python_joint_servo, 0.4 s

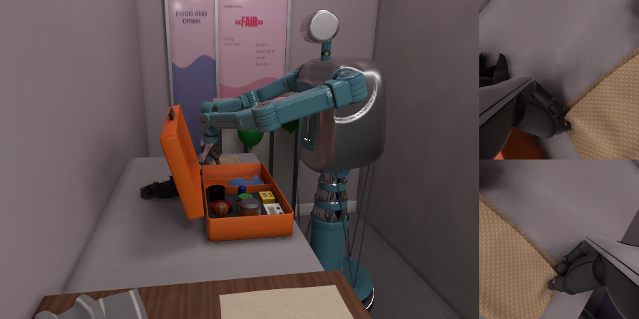R joints 64 36 -64 81 63 -87 40, 499 -219 824, -57 4 -82, 82 0 -57, 0, tips 14 41 125, 22 50 126, 4 50 126. L joints 79 2 -88 55 73 -78 55, 513 -6 823, -57 -3 -82, -82 0 57, 0, tips 15 -38 125, 22 -49 125, 5 -47 125. Torso joints 292. Base. Camera 620 1407 1340, -13 -94 -31, -99 14 0
right.servo_j([1.122, 0.627, -1.125, 1.412, 1.100, -1.518, 0.706])
right.gripper.move(0.000)
right.move_thumb(0.014, 0.041, 0.125)
right.move_index(0.022, 0.050, 0.126)
right.move_middle(0.004, 0.050, 0.126)
left.servo_j([1.387, 0.032, -1.540, 0.963, 1.276, -1.362, 0.966])
left.gripper.move(0.000)
left.move_thumb(0.015, -0.038, 0.125)
left.move_index(0.022, -0.049, 0.125)
left.move_middle(0.005, -0.047, 0.125)
torso.move(0.292)
base.move(0.000, 0.000, 0.000)

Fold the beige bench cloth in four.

right.servo_j([1.127, 0.620, -1.125, 1.399, 1.100, -1.519, 0.700])
right.move_thumb(0.015, 0.037, 0.124)
right.move_index(0.022, 0.058, 0.127)
right.move_middle(0.004, 0.059, 0.126)
left.servo_j([1.391, 0.027, -1.537, 0.951, 1.279, -1.364, 0.959])
left.move_thumb(0.016, -0.036, 0.124)
left.move_index(0.021, -0.059, 0.126)
left.move_middle(0.004, -0.059, 0.125)
